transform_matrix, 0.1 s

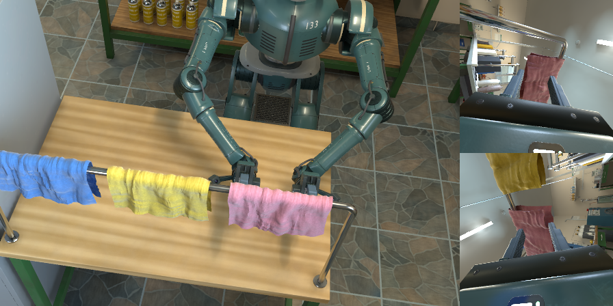R 723 -90 1062, 84 -1 55, 55 -1 -84, 49. L 721 90 1048, 84 -1 54, -54 1 84, 49. Base. Camera 1479 -118 2210, -61 -1 -79, -11 99 7
right matrix: -0.007 0.550 0.835 0.723 -1.000 -0.005 -0.005 -0.090 0.001 -0.835 0.550 1.062; gripper: 0.049
left matrix: 0.008 -0.544 0.839 0.721 1.000 0.007 -0.005 0.090 -0.003 0.839 0.544 1.048; gripper: 0.049
base: 0.000 0.000 0.000

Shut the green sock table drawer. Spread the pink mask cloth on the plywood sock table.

right matrix: -0.007 0.535 0.845 0.741 -1.000 -0.005 -0.005 -0.090 0.002 -0.845 0.535 1.069
left matrix: 0.013 -0.534 0.845 0.740 1.000 0.009 -0.010 0.090 -0.002 0.846 0.534 1.054
